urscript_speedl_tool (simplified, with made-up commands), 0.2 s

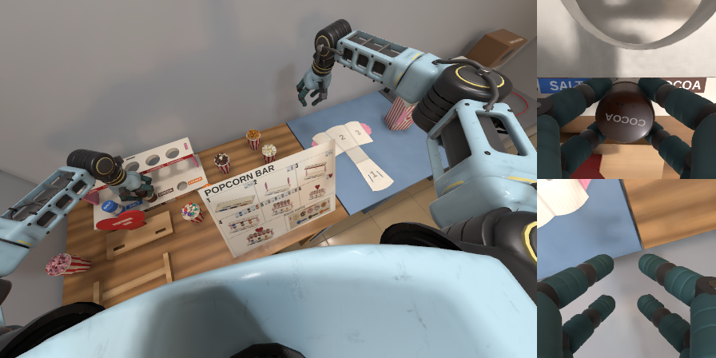R 151 445 578, -5 97 25, -99 -2 -11, 17, tips 19 -17 131, 19 17 131, -19 17 131, -19 -17 131. L -462 606 270, -5 100 8, 91 1 42, 18, tips 19 16 130, 19 -18 131, -19 -18 130, -19 16 130. Base. Head -13 62. Camera 685, 0 88 47, 100 0 0

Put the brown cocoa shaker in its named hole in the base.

right: speedl(in_tool([0.000, 0.000, 0.000, 0.00, 0.00, 0.00]), a=5)
right: rq_move(214)
right: set_thumb([0.000, 0.000, 0.000])
right: set_index([0.000, 0.000, 0.000])
right: set_middle([0.000, 0.000, 0.000])
right: set_ring([0.000, 0.000, 0.000])
left: speedl(in_tool([-0.002, 0.001, 0.025, 0.00, 0.00, 0.00]), a=5)
left: rq_move(247)
left: set_thumb([0.000, 0.000, 0.000])
left: set_index([0.000, 0.000, 0.000])
left: set_middle([0.000, 0.000, 0.000])
left: set_ring([0.000, 0.000, 0.000])
set_base([0.000, 0.000, 0.00])
set_head([0.00, 0.00])
